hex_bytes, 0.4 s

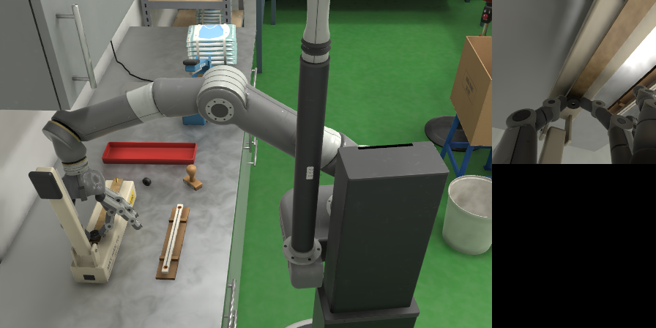R -409 980 937, 10 97 -24, 93 0 36, 19, tips 0 -23 175, 30 107 169, 0 19 177, -30 107 170. Base. Camera 1980, -1 63 77, 100 2 0

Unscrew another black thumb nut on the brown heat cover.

7FF8007F87E17FD79ED3880071F83A80083A7DB80091B85C80083A7DB800800800
